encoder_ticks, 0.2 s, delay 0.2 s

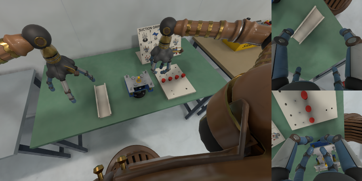R joints 71 93 -96 121 89 -84 -67, 564 -365 197, 0 0 -100, -44 90 1, 40, tips 0 -30 179, 30 0 179, 0 29 179, -30 0 179. L joints 48 89 -87 118 -89 93 -113, 593 167 246, 0 0 -100, -100 6 0, 195, tips 0 110 179, 110 0 179, 0 -110 179, -109 0 179. Torso joints 354. Camera 103 -26 766, 52 -20 -83, -35 -94 0
2858,3101,959,3424,3065,1096,1291,40,0,-30,179,30,0,179,0,29,179,-30,0,179,2590,3065,1057,3395,1031,3103,768,195,0,110,179,110,0,179,0,-110,179,-109,0,179,354

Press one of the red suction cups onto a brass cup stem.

2910,3073,899,3377,3012,1136,1044,41,0,-31,178,29,0,179,0,30,179,-30,0,179,2590,3065,1057,3393,1031,3103,767,195,0,109,179,109,0,179,0,-110,179,-109,0,180,353
